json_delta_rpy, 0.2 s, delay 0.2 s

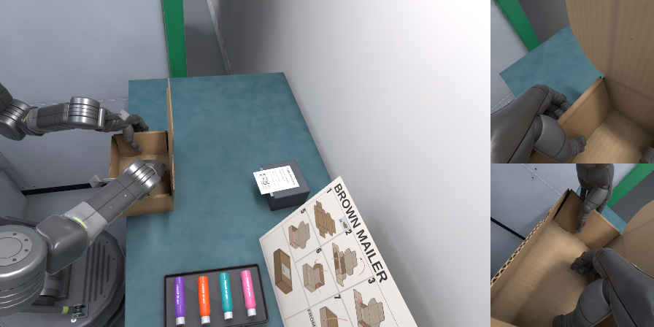R 456 -30 877, 1 1 -100, 8 100 1, 80, tips 15 0 124, 21 94 125, 4 95 125, -13 95 122, -28 95 107. L 440 128 893, 28 -20 -94, -44 -89 6, 20, tips 17 -23 124, 20 -62 123, 4 -54 126, -12 -64 122, -28 -88 109. Base. Camera 555 -570 1671, 19 58 -79, 98 -20 9

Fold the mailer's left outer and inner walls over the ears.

{"right": {"grip": 0.68}, "left": {"grip": 0.00, "thumb": {"thumb_x": 0.3, "thumb_y": -2.1, "thumb_z": -1.2}, "index": {"index_x": 0.0, "index_y": 3.4, "index_z": -0.7}, "middle": {"middle_x": 0.2, "middle_y": 1.0, "middle_z": -0.7}, "ring": {"ring_x": 0.0, "ring_y": 3.3, "ring_z": -0.3}}}
